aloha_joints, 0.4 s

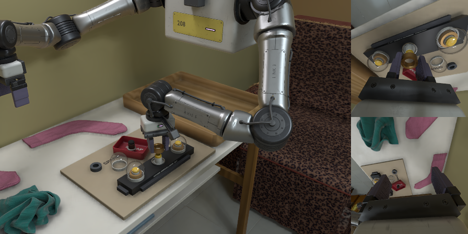R joints 67 25 -52 71 60 -107 34, 645 -214 282, 0 0 -100, 0 -100 0, 94. L joints 40 28 -72 116 47 -100 136, 365 76 103, 0 0 -100, 86 -51 0, 35. Torso joints 441. Base. Camera 990 679 683, -67 -57 -48, -65 76 1
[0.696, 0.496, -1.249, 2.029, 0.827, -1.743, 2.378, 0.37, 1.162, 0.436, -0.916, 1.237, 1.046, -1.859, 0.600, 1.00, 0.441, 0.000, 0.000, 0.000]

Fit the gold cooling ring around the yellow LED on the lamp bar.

[0.671, 0.494, -1.265, 1.986, 0.792, -1.699, 2.353, 0.31, 1.162, 0.436, -0.916, 1.237, 1.046, -1.859, 0.599, 1.00, 0.441, 0.000, 0.000, 0.000]
